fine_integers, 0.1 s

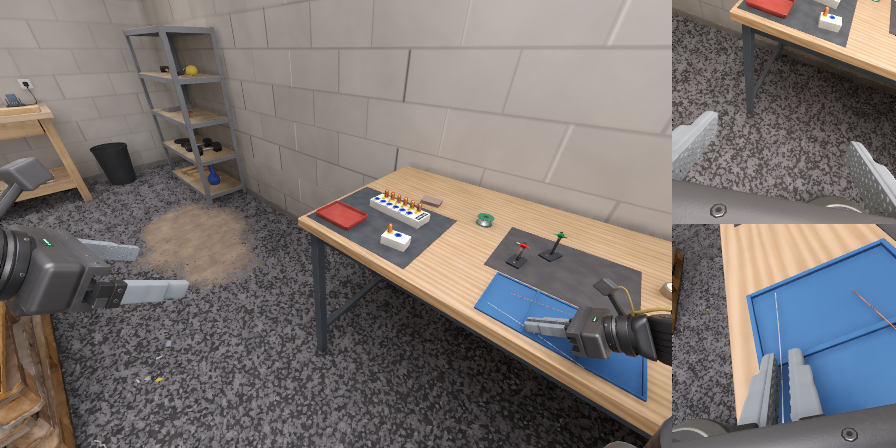R 325 -574 840, 75 31 -59, 30 -95 -11, 10. L 472 95 1102, 45 -62 -64, -82 -57 -2, 110. Base. Camera 133 -33 1345, 78 -31 -54, -37 -93 0
32495,-57390,83964,-25854,-3313,-12892,1023,47221,9470,110158,22533,-11893,10743,11000,0,0,0

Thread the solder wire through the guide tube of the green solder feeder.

32393,-57325,83848,-26239,-3932,-13328,1022,47217,9474,110160,22531,-11893,10745,11000,20,2,-2
